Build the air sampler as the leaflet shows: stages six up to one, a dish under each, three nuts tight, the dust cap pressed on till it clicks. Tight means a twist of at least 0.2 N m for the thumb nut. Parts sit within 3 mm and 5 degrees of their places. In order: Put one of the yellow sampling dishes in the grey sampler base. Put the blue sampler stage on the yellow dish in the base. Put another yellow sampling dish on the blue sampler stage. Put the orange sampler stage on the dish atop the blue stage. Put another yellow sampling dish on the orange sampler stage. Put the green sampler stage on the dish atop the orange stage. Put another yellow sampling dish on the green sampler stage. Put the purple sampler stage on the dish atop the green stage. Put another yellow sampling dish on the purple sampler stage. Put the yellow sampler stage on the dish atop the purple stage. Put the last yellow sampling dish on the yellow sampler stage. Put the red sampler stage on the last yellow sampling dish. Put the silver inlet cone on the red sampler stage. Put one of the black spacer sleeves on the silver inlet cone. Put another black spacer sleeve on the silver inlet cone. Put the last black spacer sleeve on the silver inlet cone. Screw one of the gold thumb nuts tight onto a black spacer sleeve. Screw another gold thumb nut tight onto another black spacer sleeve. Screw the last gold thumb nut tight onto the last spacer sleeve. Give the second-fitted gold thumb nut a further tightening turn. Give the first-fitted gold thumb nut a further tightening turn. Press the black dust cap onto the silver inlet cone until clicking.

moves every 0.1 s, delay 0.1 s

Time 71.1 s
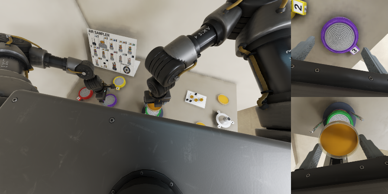C567 R518625294500600500599500511085e566528322 L433667321500600500501500400110e382562322

R500551500
R500547499e496541500
R500537499e497530499
R500529500
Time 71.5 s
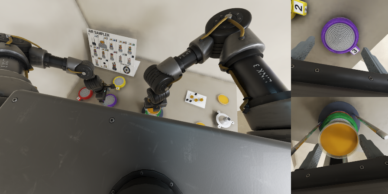C567 R518644294500600500599500511085e564546323 L433667321500600500501500400110e382562322

R500519500
R501513500 L500500500
R500508500
R500506500
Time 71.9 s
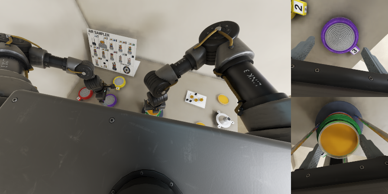C567 R518651294500600500599500511085e564553322 L433667321500600500501500400110e382562322

R500503500
hold
hold
R500500500
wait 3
R500500500500500500512 L500510500
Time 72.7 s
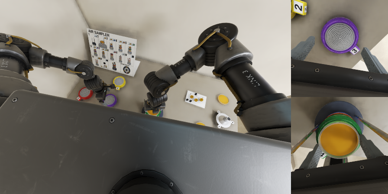C567 R518652294500600500599500511085e564554322 L433667321500600500501500400110e382562322

L499521499
L499529499
L499529499
L500525500
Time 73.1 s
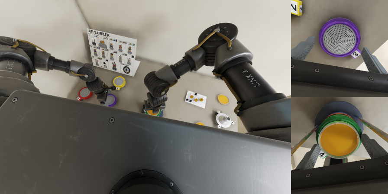C567 R518652294500600500599500511097e564554322 L432674321500600500501500400110e383566322

L500519500
L501511500
hold
hold
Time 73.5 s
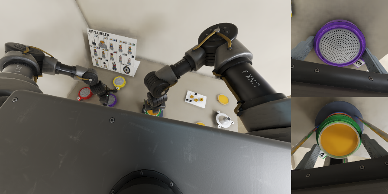C567 R518652294500600500599500511097e564554322 L432682321500600500501500400110e385571321

L500500500500500500460
L500500500500500500460
L500500500500500500460
L500500500500500500490
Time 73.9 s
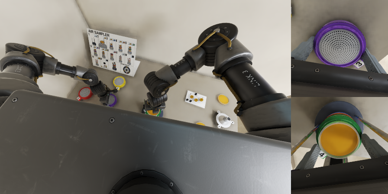C567 R518652294500600500599500511097e564554322 L432682321500600500501500400105e385571321

L500500500500500500490
L500500500500500500490
R500498499 L500498500
R500487499 L500489499
R500474500 L502478500
R500458500 L511465500500502500500
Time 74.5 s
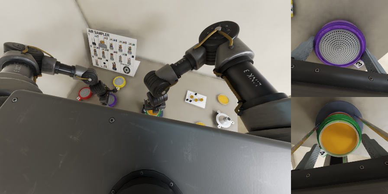C567 R518649293500600500599500511097e564553322 L432680321500600500501500400105e384571321

R501449499 L521456500500504500500e512475517
R501443500 L530452500500505501500
R504443501500500500504 L535452500499506501500
R517452505 L540454499499506501500
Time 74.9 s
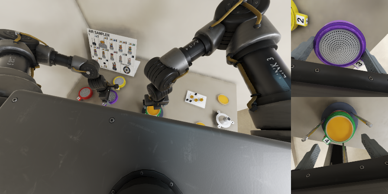C567 R518629294500600500599500511097e565537323 L441663321500600501496501400105e388562326

R532464510 L541455499500506500500
R546478514e556477492 L542456500500506500500
R555489515e563485489 L542456501500506500500
R558500514e566498487 L542455500499506501500
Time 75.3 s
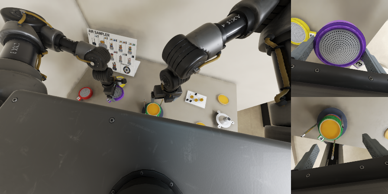C567 R531616298500600500599500511101e579523321 L456646321501600500487500401105e402552337

R557508513 L540455499500506501500e548459516
R553519509 L540456498500506500500e549450511
R549528504 L540458495500506500500e549448506
R543538497 L542460491499506500500e550455501
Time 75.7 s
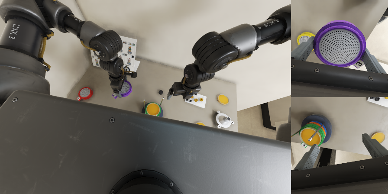C567 R552621303499600500599501511101e604525315 L472628321500600501480501402105e421536344

R539542491 L545464486499506500500e550464499
R537544485 L548473479500506500500e555473498
R537542481 L549482473500506500500e560483496
R538539477 L549493468500507500500e564494494
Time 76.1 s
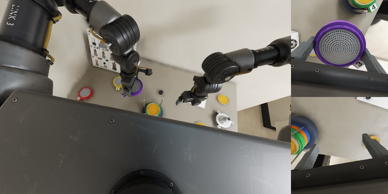C567 R568637299500600500599501511101e621540309 L490616315500600500472500404105e441520344

R540535474 L548500466500506500500e566500490
R540532471 L544506465500506499500e562505487
R541530469 L541507467500505499500e556506485
R539529467 L534506472499505499500e545508485
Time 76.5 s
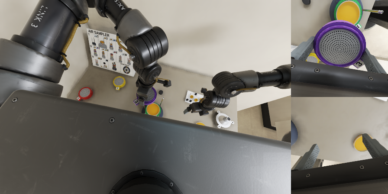C567 R584651289500600500599500511101e636553296 L508616302500600500464500407105e467519341

R538528465 L526505478e534505487
R535527465 L515503487500502500500e520504493
R532524467 L505501495e509501496
R527520472
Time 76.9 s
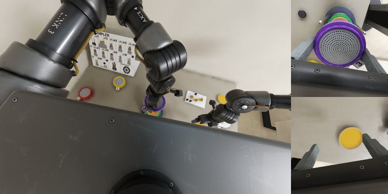C567 R597661278500600500599500511101e651561275 L517618295500600500460500408105e481522336

R522515478
R513508488
hold
hold
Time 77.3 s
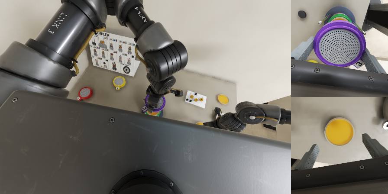C567 R607668269500600500599500511101e658563258 L518618295500600500460500408105e482521336

hold
hold
hold
hold
R499499500e499502499
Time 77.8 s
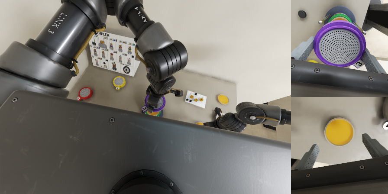C567 R607667269500600500599500511101e659563258 L518618295500600500460500408105e482521336

Re499502499
hold
hold
L500512499
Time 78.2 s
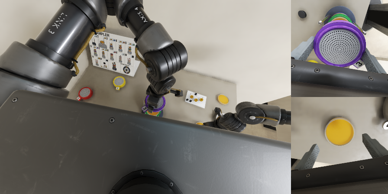C567 R606667269500600500599500511101e659564257 L518618295500600500460500408105e482522336

L500525499
L500540499
L500548500
L500550500
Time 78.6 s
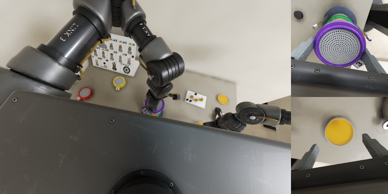C567 R606667269500600500599500511101e659564257 L518629295500600500460500408105e484530337

L499546500
L499537500
L499528499
L500519499
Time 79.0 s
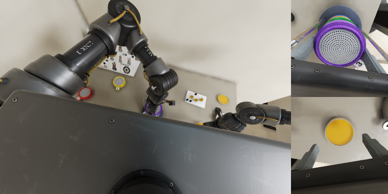C567 R606667269500600500599500511101e659564257 L518646295500600500460500408105e486547337

L500512499
L500508501
L500506500
hold
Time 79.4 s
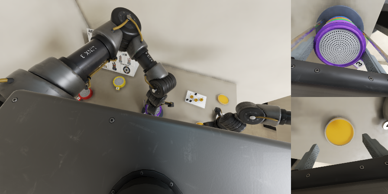C567 R606667269500600500599500511101e659564257 L518652295500600500460500408105e485552336

hold
L500499500
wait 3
R500510498 L499500500500500500514
R500521498
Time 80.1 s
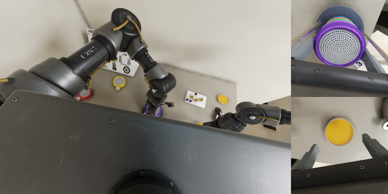C567 R606667269500600500599500511101e659564257 L518652295500600500460500408105e485553336

R500529498
R500529499
R500526499
R500520500
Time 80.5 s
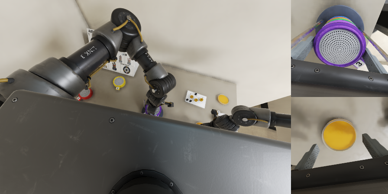C567 R606677268500600500599500511101e657570257 L518652295500600500460500408110e485553336

R500510500
L500500499
R500500500
R500500500500500500482
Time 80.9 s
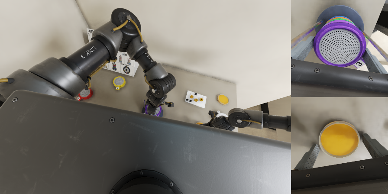C567 R606682268500600500599500511101e656573257 L518652295500600500460500408110e485553336

hold
hold
hold
hold
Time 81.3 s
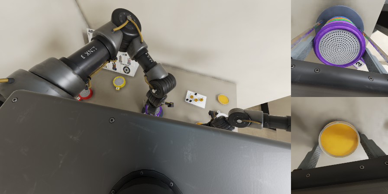C567 R606683268500600500599500511086e656573257 L518652295500600500460500408110e486553336

hold
R500500500500500500497
hold
R500498500 L500498500
R499489501 L500487500
R496478503 L500472500
R487468511e497485520 L499456500
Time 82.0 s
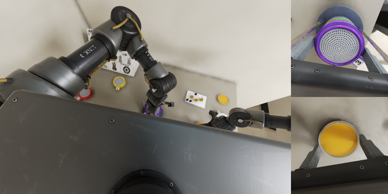C567 R606680268500600500599500511085e656572257 L518649294500600500460500408110e485551336

R477462518 L499446500
R468460526 L499440500
R464461529 L496443503499499500500
R461465530 L481461512499496500500
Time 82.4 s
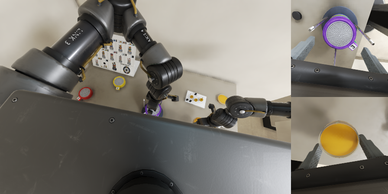C567 R597666276499600501599501511085e653567268 L518628295500600500460500408110e484534337

R459467531 L463481522500491500500
R458469532e455477562 L452500530500488500500e444496519
R457468533 L449509535500487500500
R459466530 L454518538500487500500
